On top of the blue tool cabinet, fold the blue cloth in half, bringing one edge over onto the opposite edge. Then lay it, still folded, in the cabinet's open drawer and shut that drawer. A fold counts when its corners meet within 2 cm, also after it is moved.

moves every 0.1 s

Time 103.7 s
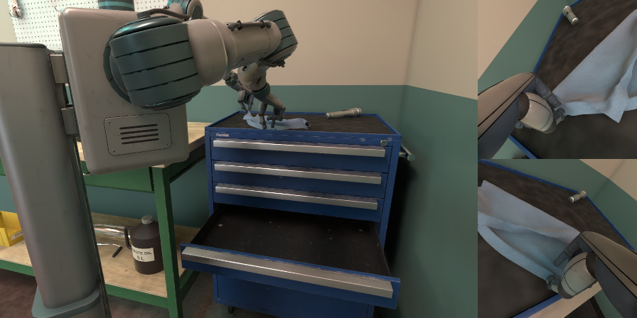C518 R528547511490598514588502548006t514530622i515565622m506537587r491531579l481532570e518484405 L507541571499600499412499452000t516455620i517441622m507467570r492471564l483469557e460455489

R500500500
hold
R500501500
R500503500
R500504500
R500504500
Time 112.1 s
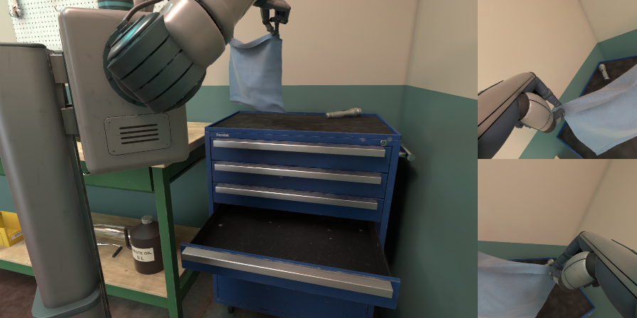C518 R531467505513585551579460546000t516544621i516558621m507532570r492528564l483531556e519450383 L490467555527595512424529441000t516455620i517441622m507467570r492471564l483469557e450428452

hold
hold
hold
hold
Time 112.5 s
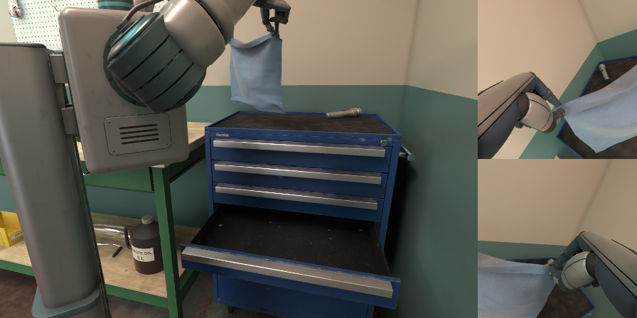C518 R531467505513585551579460546000t516544621i516558621m507532570r492528564l483531556e519450383 L490467555527595512424529441000t516455620i517441622m507467570r492471564l483469557e450428452

hold
hold
hold
hold
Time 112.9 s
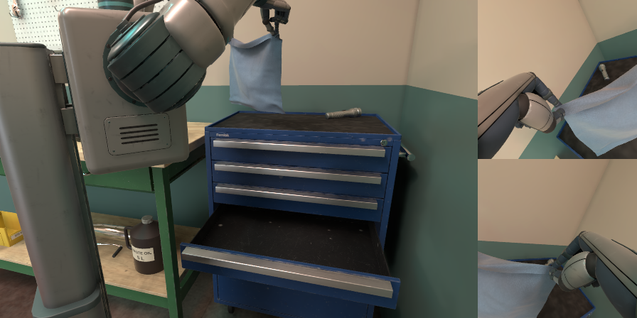C518 R531467505513585551579460546000t516544621i516558621m507532570r492528564l483531556e519450383 L490467555527595512424529441000t516455620i517441622m507467570r492471564l483469557e450428452

hold
hold
hold
hold
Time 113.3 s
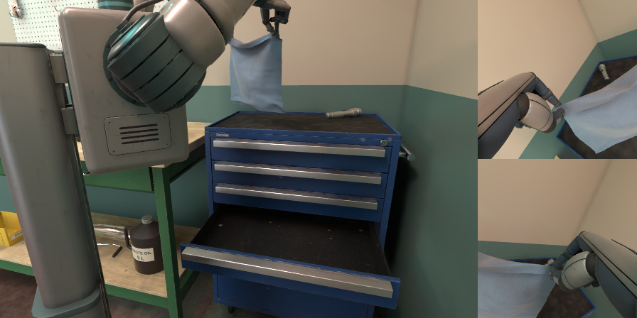C518 R531467505513585551579460546000t516544621i516558621m507532570r492528564l483531556e519450383 L490467555527595512424529441000t516455620i517441622m507467570r492471564l483469557e450428452

hold
hold
hold
hold
hold
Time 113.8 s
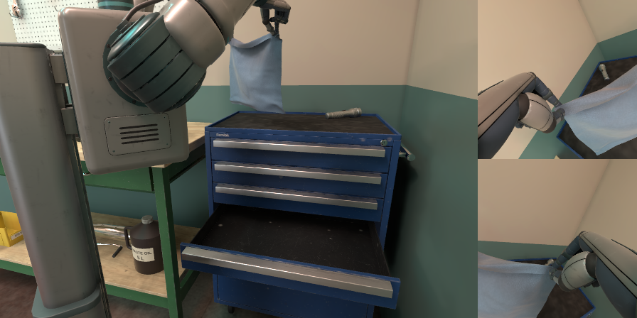C518 R531467505513585551579460546000t516544621i516558621m507532570r492528564l483531556e519450383 L490467555527595512424529441000t516455620i517441622m507467570r492471564l483469557e450428452

R500509500501500499500 L499509500500500501500e508503499
R499519499 L499519500500499502500e515505498
R500526500501500499500 L502524500500499502500e514505499
R504528502501500498500 L504526502501499502500e511505500
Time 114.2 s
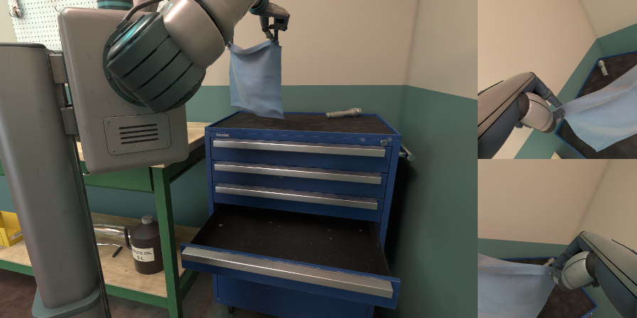C518 R531474505515584552579458545000t516544621i516558621m507532570r492528564l483531556e521451383 L490474555525596512424527441000t516455620i517441622m507467570r492471564l483469557e454430452

R510528508 L509527507502498500500e510506505
R516527513 L516527512503498498500e510507510
R522527517501501499500 L522528517504499497500e511508515
R526527520 L526528520505499497500e512510518
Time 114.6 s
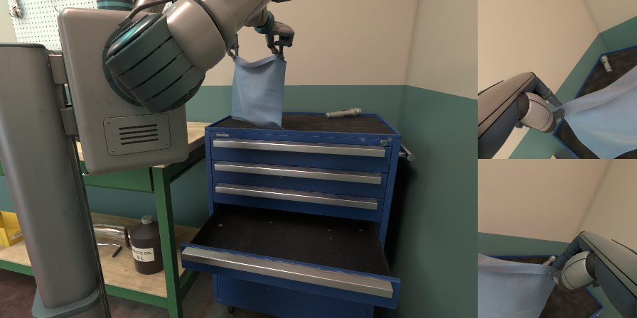C518 R537485510516583553578457544000t516544621i516558621m507532570r492528564l483531556e522456387 L496485560527595517426531441000t516455620i517441622m507467570r492471564l483469557e459433456

R527526521t500512495i502486495 L527527520505499497500e512512519
R527527520502500499500 L527527519504498496500e512514520
R526528519504500497500t501514494i503483494 L526527519503499497500e509514522
R525528519507500496500t501517492i503480493 L525527519502499498500e507515524
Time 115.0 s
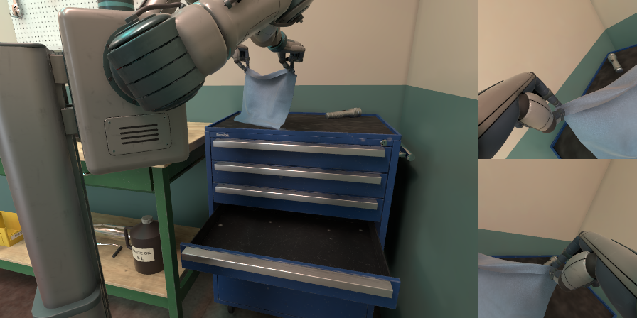C518 R548497519518582555578454543000t516544620i516558621m507532570r492528564l483531556e522466395 L508497569530593522428537442000t516455620i517441622m507467570r492471564l483469557e463438465

R525529519508500495500t502519490i504478491 L525528519502499498500e509518523
R524530518508499495500t501522488i502475489 L525529518502500498500e511521522
R523533516507499496500t503526487i497476488 L523532517502500499500e512523521
R519535513506499497500t506525487i502474487 L519534514e511523519
